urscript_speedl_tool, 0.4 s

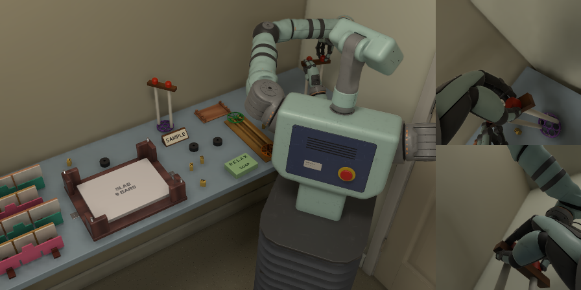R 347 1023 1656, -23 0 97, 0 -100 0, 2, tips 13 29 104, 13 48 106, 6 38 52. L 419 1002 1668, 0 100 0, 41 0 -91, 15, tips 13 -27 104, 20 -53 104, 5 -54 105. Base. Camera 1221, 0 66 75, 100 0 0

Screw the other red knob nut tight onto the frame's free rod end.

speedl(in_tool([0.001, 0.000, 0.000, 0.00, 0.00, 0.00]), a=5) # right
rq_move(255) # right
set_thumb([0.000, 0.000, 0.000]) # right
set_index([0.000, 0.000, 0.000]) # right
set_middle([0.000, 0.000, 0.000]) # right
speedl(in_tool([-0.001, 0.001, 0.001, -0.01, -0.01, 1.52]), a=5) # left
rq_move(255) # left
set_thumb([0.000, -0.006, -0.004]) # left
set_index([-0.002, 0.011, -0.004]) # left
set_middle([-0.001, 0.007, -0.002]) # left
set_base([0.000, 0.000, 0.000])
